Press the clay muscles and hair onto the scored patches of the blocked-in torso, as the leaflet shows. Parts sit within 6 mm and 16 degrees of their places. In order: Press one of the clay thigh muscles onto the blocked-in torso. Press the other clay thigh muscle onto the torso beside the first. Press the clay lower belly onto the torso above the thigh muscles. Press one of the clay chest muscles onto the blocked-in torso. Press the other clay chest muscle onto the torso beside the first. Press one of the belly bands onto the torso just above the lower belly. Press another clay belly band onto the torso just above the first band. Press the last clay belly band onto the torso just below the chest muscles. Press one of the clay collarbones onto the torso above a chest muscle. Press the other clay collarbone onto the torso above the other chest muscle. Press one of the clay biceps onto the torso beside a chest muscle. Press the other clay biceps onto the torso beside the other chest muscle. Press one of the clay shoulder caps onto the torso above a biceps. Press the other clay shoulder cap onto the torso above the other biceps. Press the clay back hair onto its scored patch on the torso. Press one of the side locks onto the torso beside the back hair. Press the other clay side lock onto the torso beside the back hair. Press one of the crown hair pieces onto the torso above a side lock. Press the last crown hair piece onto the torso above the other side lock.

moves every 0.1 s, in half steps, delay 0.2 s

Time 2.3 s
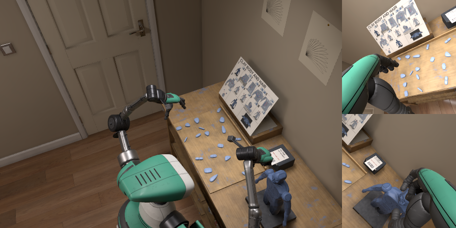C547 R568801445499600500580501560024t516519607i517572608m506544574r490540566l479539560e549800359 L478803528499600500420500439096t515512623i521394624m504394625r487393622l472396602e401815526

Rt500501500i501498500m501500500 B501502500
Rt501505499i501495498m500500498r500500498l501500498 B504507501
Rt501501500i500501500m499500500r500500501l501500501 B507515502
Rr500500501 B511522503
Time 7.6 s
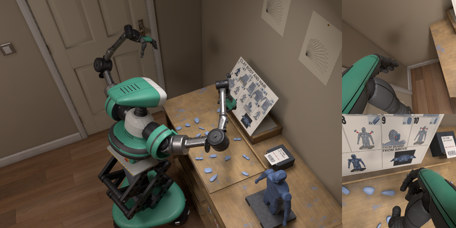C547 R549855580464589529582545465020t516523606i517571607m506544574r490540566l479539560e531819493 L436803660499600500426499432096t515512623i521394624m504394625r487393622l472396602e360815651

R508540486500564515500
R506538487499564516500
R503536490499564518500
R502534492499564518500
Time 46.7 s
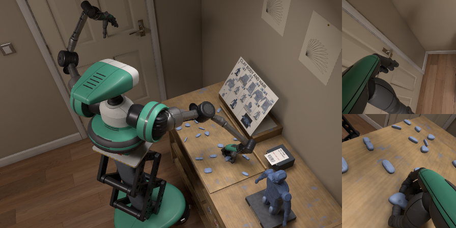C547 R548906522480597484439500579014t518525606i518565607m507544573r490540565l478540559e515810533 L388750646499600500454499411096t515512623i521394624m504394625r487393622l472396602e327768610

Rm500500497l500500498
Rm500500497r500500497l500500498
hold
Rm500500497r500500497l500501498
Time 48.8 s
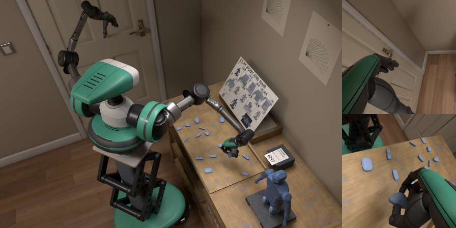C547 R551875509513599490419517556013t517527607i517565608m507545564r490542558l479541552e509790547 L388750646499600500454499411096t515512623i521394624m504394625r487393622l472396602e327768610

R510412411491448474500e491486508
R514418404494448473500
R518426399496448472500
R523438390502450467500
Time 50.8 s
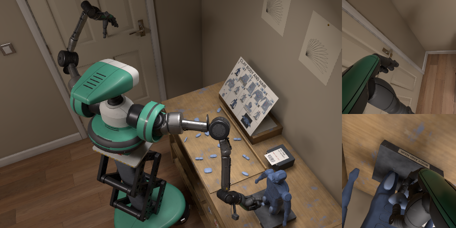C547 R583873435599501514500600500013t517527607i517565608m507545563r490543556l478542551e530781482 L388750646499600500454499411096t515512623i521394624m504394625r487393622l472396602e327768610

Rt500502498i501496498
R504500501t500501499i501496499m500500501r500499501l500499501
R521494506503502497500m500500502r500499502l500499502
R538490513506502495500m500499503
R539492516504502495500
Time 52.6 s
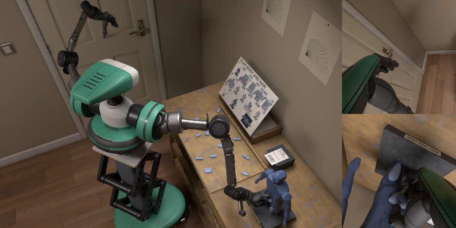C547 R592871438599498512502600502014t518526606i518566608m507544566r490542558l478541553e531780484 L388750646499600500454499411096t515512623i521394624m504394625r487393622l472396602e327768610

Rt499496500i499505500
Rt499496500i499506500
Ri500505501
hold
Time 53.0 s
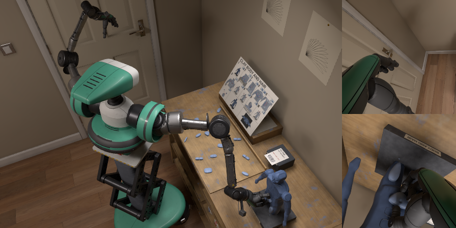C547 R592871438599498512502600502019t517522606i517569607m507544566r490542559l478541553e531780484 L388750646499600500454499411096t515512623i521394624m504394625r487393622l472396602e327768610

Rt500501500i500502501m500500508r500498507l501498507
Rt500502500i500499500l501498506
Rt500505499i500496499m500500503r500499503l501499503
Rt500506499i500494499m500500497r500500497l501500497
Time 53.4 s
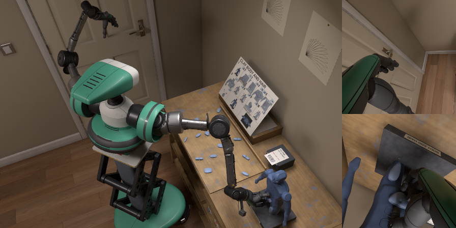C547 R592871438599498512502600502021t517521606i517571607m507543571r490540562l478539557e531780484 L388750646499600500454499411096t515512623i521394624m504394625r487393622l472396602e327768610

R502500501i500496499r500500497l501500497
R500500500t500502500i500500501m500500497r500500497l501500497
R492500498i500500501m500500497r500501497
R483500493t500500501r499501498l500501499
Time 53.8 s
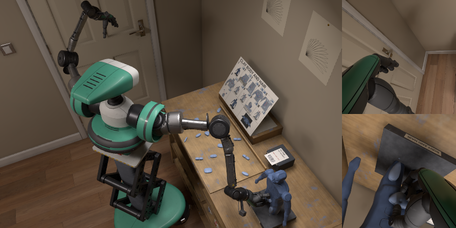C547 R592871439599498512502600502014t517526605i518567606m507543570r490540562l479539556e531780483 L388750646499600500454499411096t515512623i521394624m504394625r487393622l472396602e327768610

R471500487t500499501i500501501m499500500r499501500
R460496486t500498501m500500502r500500502l500500501
R455488489498504506500t499497500i499504500m500500503l500500502
R458480494497508511500t499494500i499506500m500500505r500501503l500499502
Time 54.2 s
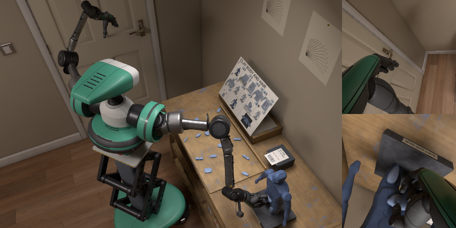C547 R588871437599498512502600502015t517525606i517567607m506544568r490541560l479540555e530780483 L388750646499600500454499411096t515512623i521394624m504394625r487393622l472396602e327768610

R465470500489514522500t499493500i499508500m500500505r500501503l500499503
R471462506483520528500r500500502
R477454514473528534500r500500502
R482446520466536536500l500500501
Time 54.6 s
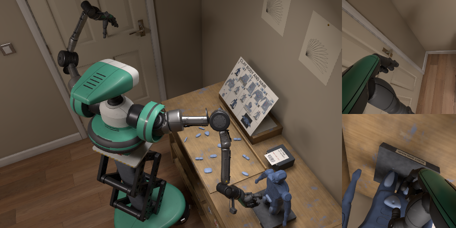C547 R580867435599510505491600497025t516519607i516575608m506543573r490541564l479539558e531777491 L388750645499600500454499411096t515512623i521394624m504394625r487393622l472396602e327768610

R486438527461542532500r500499501
R486434531456544527500r500499501
R489432536451544519500
R492432539446542513500
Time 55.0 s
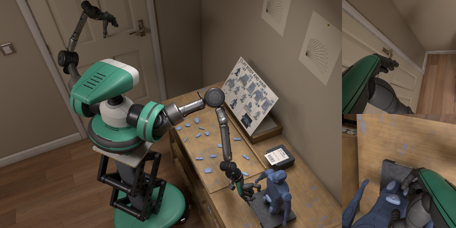C547 R576857439592529476465592480028t516517607i516577608m506543574r490541565l478539559e526767516 L388750646499600500454499411096t515512623i521394624m504394625r487393622l472396602e327768610

R495432544443538508500
R498432548441534501500e451516573
R497436551437528494500e458534564
R498440556435522489500e465538552
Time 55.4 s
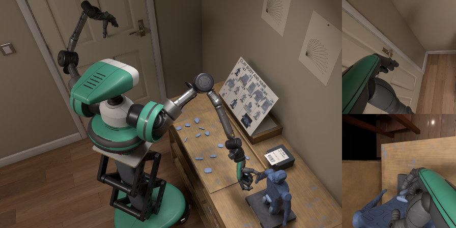C547 R573842445579521442450577460028t516517607i516577608m506543574r490540566l478539559e514762537 L388750646499600500454499411096t515512623i521394624m504394625r487393622l472396602e327768610

R499442558434514484500e467554546
R499444560434506482500
R498450562435498480500
R495456563435490478500
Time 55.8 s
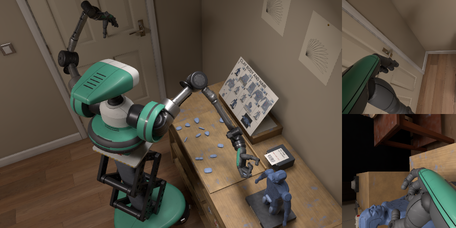C547 R572829456570485430449557436028t516517607i516577608m506543574r490540566l478539559e507769548 L388750646499600500454499411096t515512623i521394624m504394625r487393622l472396602e327768610

R495464563438482477500
R495470563440474476500e462592516
R495476563444466477500e476566503
R494482563448460480500e487550496
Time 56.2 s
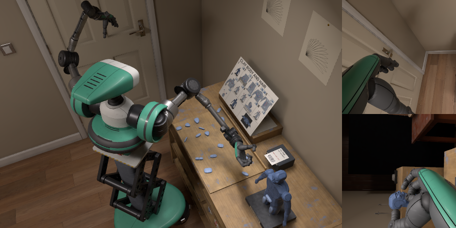C547 R571818470570448451462531413028t516517607i516577608m506543574r490540566l478539559e497788557 L388750646499600500454499411096t515512623i521394624m504394625r487393622l472396602e328768610

R495488565449456482500e493546494
R495490565450452485500e492550491
R495494565453450488500e473570492
R495498565457446491500e459582490
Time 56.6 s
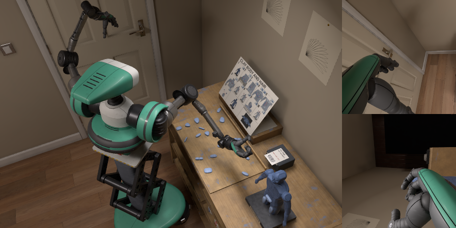C547 R570814485569427494491500400028t516517607i516577608m506543574r490540566l478539559e494799557 L388750646499600500454499411096t515512623i521394624m504394625r487393622l472396602e327768610

R492504567459444496500e458582485
R492508567461444499500
R494514567461444503500
R494516567463444505500
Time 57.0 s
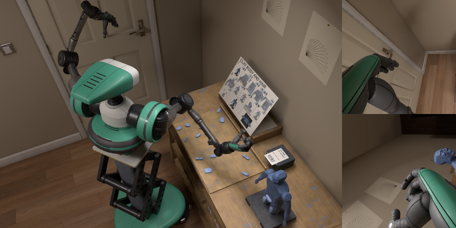C547 R568814500558429540528470409028t516517607i516577608m506543574r490540566l478539559e487814555 L388750646499600500454499411096t515512623i521394624m504394625r487393622l472396602e327768610

R494520569462444509500
R494522569463446512500
R493526571462446516500e482542470
R493530573461448519500e486536471
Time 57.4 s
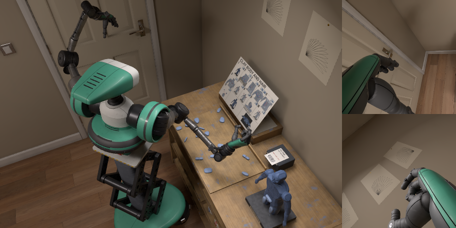C547 R566818516537447576561451437028t516517607i516577608m506543574r490540566l478539559e480827550 L388750646499600500454499411096t515512623i521394624m504394625r487393622l472396602e327768610

R493534573460452523500e486534471
R493538573459454525500e488532471
R492540575456456528500e489526474
R491544577453460530500e492522479
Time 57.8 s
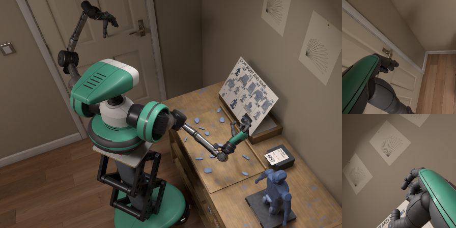C547 R563826532511474596584450477028t516517607i516577608m506543574r490540566l478539559e477835544 L388750646499600500454499411096t515512623i521394624m504394625r487393622l472396602e327768610

R491546577451466531500e491516483
R491550577450470533500
R491552577448474534500e484520476
R489556578444478533500e479534460
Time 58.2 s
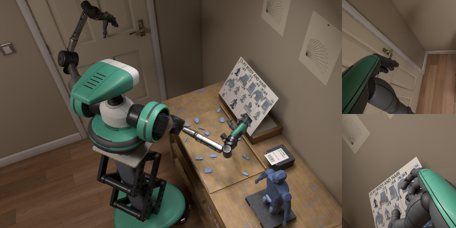C547 R560836548485506599594469516028t516517607i516577608m506543574r490540566l478539559e474840539 L388750646499600500454499411096t515512623i521394624m504394625r487393622l472396602e327768610

R489558578442486533500e476540447
R490560576441492530500e482538442
R488560574439500528500e493532441
R488562574437504523500e502526444
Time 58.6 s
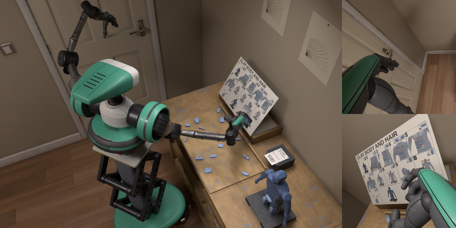C547 R556849564466536587593502535028t516517607i516577608m506543574r490540566l478539559e470846532 L388750646499600500454499411096t515512623i521394624m504394625r487393622l472396602e327768610

R486564573436510518500e515518450
R487566571437516514500e528510456
R486564567438520511500e540502466
R485564562438524506500e550494480
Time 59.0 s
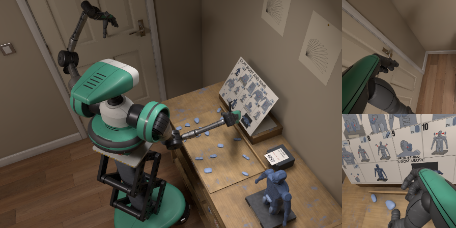C547 R553864578460565565592531524028t516517607i516577608m506543574r490540566l478539559e471851521 L388750646499600500454499411096t515512623i521394624m504394625r487393622l472396602e327768610

R485564556440528497500e553488491
R484562552443532489500e553480504
R486558548445532481500e553472518
R486556540449532476500e546466535
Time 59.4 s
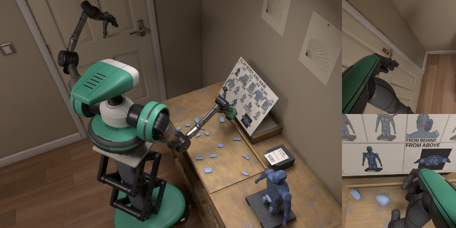C547 R550879589469587538593537492028t516517607i516577608m506543574r490540566l478539559e481850516 L388750646499600500454499411096t515512623i521394624m504394625r487393622l472396602e327768610

R488552532458528475500e530466547
R490548526466524475500e519464554
R492550520475518480500e505470552
R496548513484512483500
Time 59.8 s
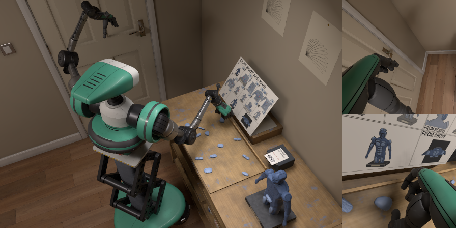C547 R548891596489599510592514463028t516517607i516577608m506543574r490540566l478539559e490844523 L388750646499600500454499411096t515512623i521394624m504394625r487393622l472396602e327768610

R496530507492506491500
hold
R500500500500500500500
R500500500
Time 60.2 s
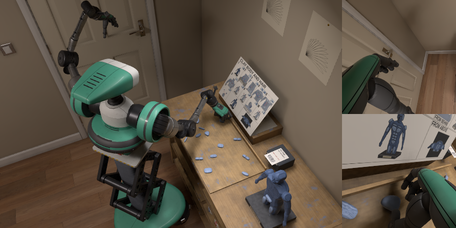C547 R548898598500600500590500455028t516517607i516577608m506543574r490540566l478539559e490839531 L388750646499600500454499411096t515512623i521394624m504394625r487393622l472396602e327768610

hold
R498502499500498500500
R497520497500492500500
R497534495502486501500
R497536495
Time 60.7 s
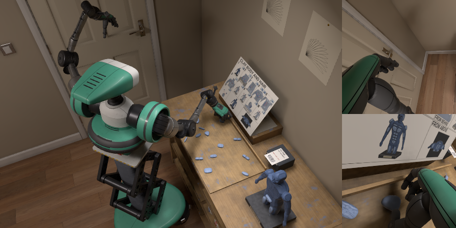C547 R548899598500600500590500456028t516517607i516577608m506543574r490540566l478539559e490839531 L388750646499600500454499411096t515512623i521394624m504394625r487393622l472396602e327768610

R499526498
R498520499
R500514500
R500508500
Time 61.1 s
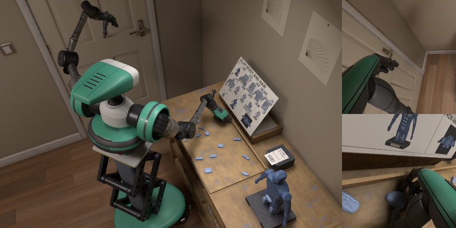C547 R547905597499600500592501462028t516517607i516577608m506543574r490540566l478539559e489840530 L388750646499600500454499411096t515512623i521394624m504394625r487393622l472396602e327768610

Rt501500500
hold
hold
R499504498t501503500i500497501
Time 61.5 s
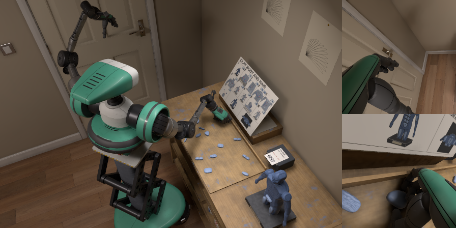C547 R547906597500600501592500461027t515517606i516577607m506543574r490540566l478539559e489840530 L388750645499600500454499411096t515512623i521394624m504394625r487393622l472396602e327768610

R499500498t501505500i500495501
hold
Ri501495500
Ri501495500
Rt501501500i501495500
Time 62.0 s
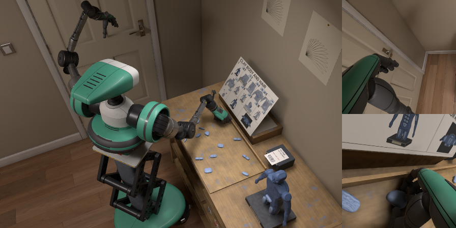C547 R547906597500600501592500461022t516521606i517573608m506543574r490540566l478539559e489841530 L388750646499600500454499411096t515512623i521394624m504394625r487393622l472396602e327768610

Rt500496500i500495500
Rt500500499i500499500
Rt500504499i500498499m500500498r500500499l501501499
Rt500508498i500497498m500500497r500500497l501501497
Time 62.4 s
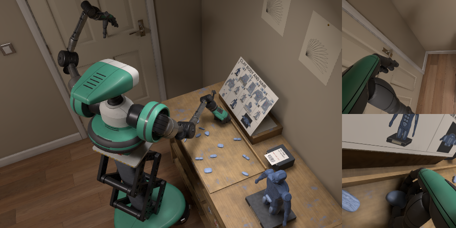C547 R547906597500600500592500461019t517521607i517568608m506543574r490540566l478539559e489841530 L388750646499600500454499411096t515512623i521394624m504394625r487393622l472396602e327768610

Rm500500497
Rt500506499i501494498m500500497r500500497l501500497
Rm500500497r500500497l500500498
Rm500500497l500500498
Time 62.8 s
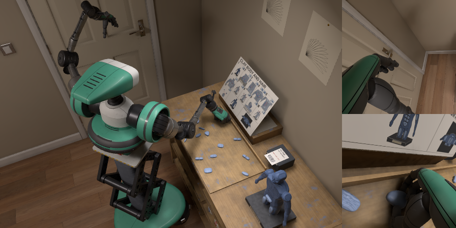C547 R547906597500600500592501461017t517524606i517568607m506544571r490540563l479540557e489841530 L388750646499600500454499411096t515512623i521394624m504394625r487393622l472396602e327768610

R500498500i501493498m500500497r500500497l500500498
R500490500
R501480498m500500497r500501497l500501498
R501470496501500498500
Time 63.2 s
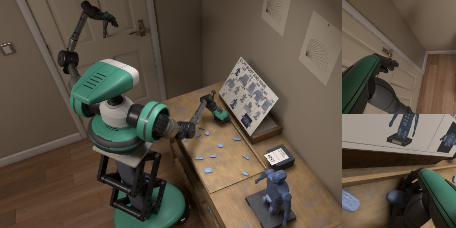C547 R547906597500600500592501461016t517524606i517568608m506544568r490540560l479540554e489841530 L388750646499600500454499411096t515512623i521394624m504394625r487393622l472396602e327768610

R500464492502500499500m500500497
R502464480510506503500m500501498r499501499l500501499
R505470464519512506500
R508476446528520511500
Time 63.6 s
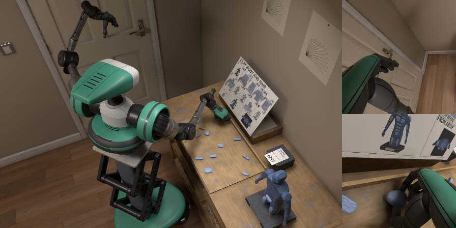C547 R547901596500600501592500462016t517524607i517568608m507544564r491541557l479541552e489842527 L388750646499600500454499411096t515512623i521394624m504394625r487393622l472396602e327768610

R509480434538526513500m500501499r500501499
R515474410546530514500
R516468390553530512500e464536378
R519464376554528508500e453528373
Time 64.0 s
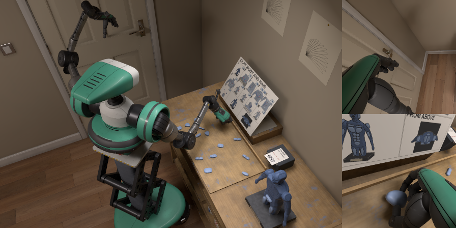C547 R548895587495598521586515451017t517524607i517568608m506545563r490542557l478541551e487848514 L388750646499600500454499411096t515512623i521394624m504394625r487393622l472396602e327768610

R520462372553526505500
R522460371551522505500
R522462373549520504500e447492392
R521464375546520506500e455484399
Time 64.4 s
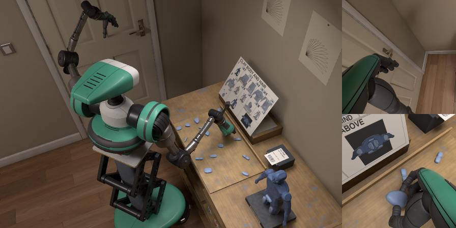C547 R552888564497583556573540445017t517524607i517568608m506545562r490542556l478541551e478854490 L388750646499600500454499411096t515512623i521394624m504394625r487393622l472396602e327768610

R522464377546520508500e461474401
R521466377545520509500e460474419
R521464377543520511500e465464421
R519466376540520512500e469468436
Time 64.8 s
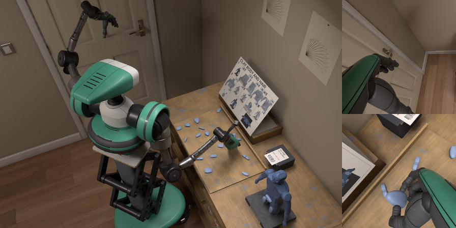C547 R557879539504559580563561452017t517525607i517568608m506545562r490542556l478541551e468851469 L388750646499600500454499411096t515512623i521394624m504394625r487393622l472396602e327768610

R518466378540522514500e477462437
R516470377537524517500e479470452
R518470378534526519500e484478470
R516472377533528522500
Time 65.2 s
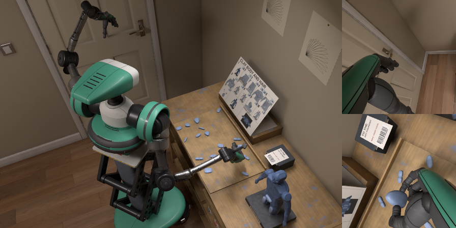C547 R562871514513535593551578463017t517525607i517568608m506545562r490542556l478541551e461844454 L388750646499600500454499411096t515512623i521394624m504394625r487393622l472396602e327768610

R514472379531532522500
R514472379527536523500
R514474379524538524500
R516472379522540523500
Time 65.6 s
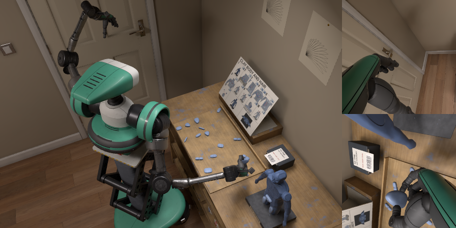C547 R566864489529516594532591475017t517525607i517568608m506545562r490542556l478541551e459841449 L388750646499600500454499411096t515512623i521394624m504394625r487393622l472396602e327768610

R516472379521544521500
R517472382517550520500
R518470384516554517500
R525466390514556510500
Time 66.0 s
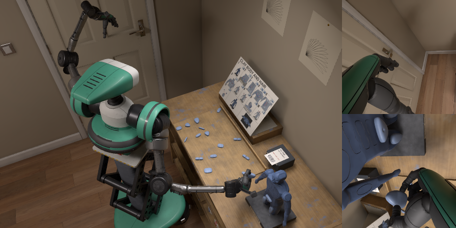C547 R570858463553508584510598484017t517524607i517568608m506545562r490542556l478541551e459838446 L388750646499600500454499411096t515512623i521394624m504394625r487393622l472396602e327768610

R528464402511556503500
R531464426510550495500
R531466451507544490500
R538476478505532489500
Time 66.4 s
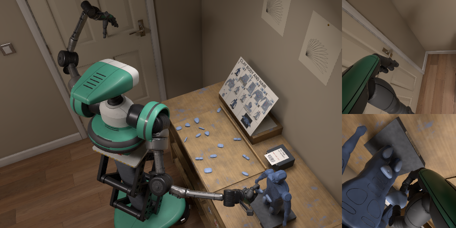C547 R576851439581506558497600493017t517524607i517568608m506545562r490542556l478541551e459835443 L388750646499600500454499411096t515512623i521394624m504394625r487393622l472396602e327768610

R541486496503520490500
R530494505
hold
hold
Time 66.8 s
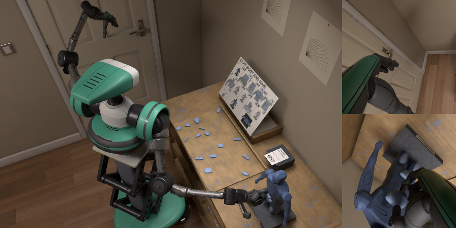C547 R584846432592499538502600498017t517524607i517568608m506545562r490542556l478541551e462837445 L388750646499600500454499411096t515512623i521394624m504394625r487393622l472396602e327768610

hold
hold
hold
hold
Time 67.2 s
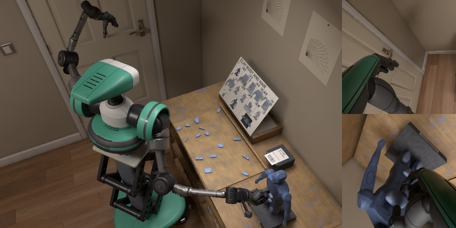C547 R586846432593498537503600498017t517524607i517568608m506545562r490542556l478541551e463837445 L388750646499600500454499411096t515512623i521394624m504394625r487393622l472396602e327768610

R500502500
hold
hold
hold
R514502502505502504500
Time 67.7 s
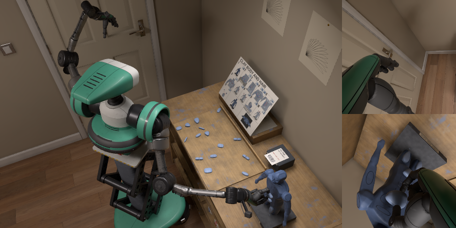C547 R586846432593498537503600498017t517524607i517568608m506545562r490542556l478541551e463838446 L388750646499600500454499411096t515512623i521394624m504394625r487393622l472396602e327768610

R528504504511504505500
R533504508
R527500508503502503500
R522498509
R519498508
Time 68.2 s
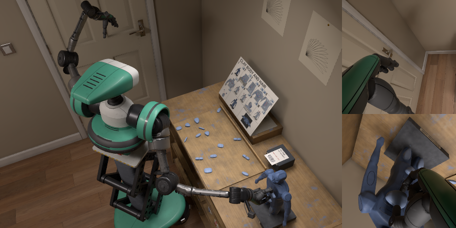C547 R590847433593498536501600502017t517524607i517568608m506545562r490542556l478541551e467837446 L388750646499600500454499411096t515512623i521394624m504394625r487393622l472396602e327768610

R511500505
hold
hold
hold
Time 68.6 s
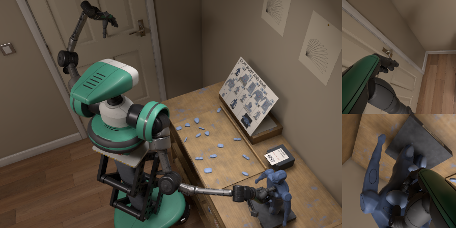C547 R593847434594499535500600503017t517524606i517568607m506545562r490542556l478541551e470836445 L388750646499600500454499411096t515512623i521394624m504394625r487393622l472396602e327768610

R504500501t499504499i501495498
R502500501t500501500i501498500
R502500501t500499500i500501500
Rt500498500
Rt499498500i499502500
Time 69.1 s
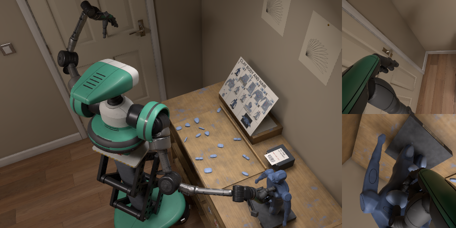C547 R593847434594499535500600503018t517524607i518568607m506545562r490542556l478541551e470836446 L388750646499600500454499411096t515512623i521394624m504394625r487393622l472396602e327768610

Rt499497500i499503500
Rt499495500i499506500m500499502r500499501l500499501
Rt500497500i499505501m500499504r500498502l500499502
Rr500499502
Rt501501500m500499510r500499509l501498508
Rt500502500i500499501m500499508r500499507l501499506
